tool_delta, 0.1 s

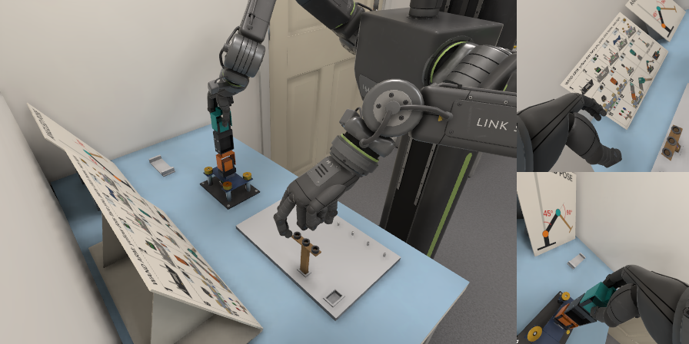R -106 349 727, 0 100 2, -63 -2 77, 14, tips 14 25 104, 21 52 105, 6 52 105, -8 36 47, -18 35 43. L 62 344 350, 0 100 0, 96 0 28, 55, tips 12 -5 104, 20 -73 106, 6 -73 105, -8 -34 55, -18 -33 50. Base. Camera 557, -2 57 82, 100 4 0

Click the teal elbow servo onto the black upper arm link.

R500500507500500500486t503531486i497485494m499485493r500500500l501499501 L500500500500500500501i500500500m500499500r500500500l500500500 B500500500
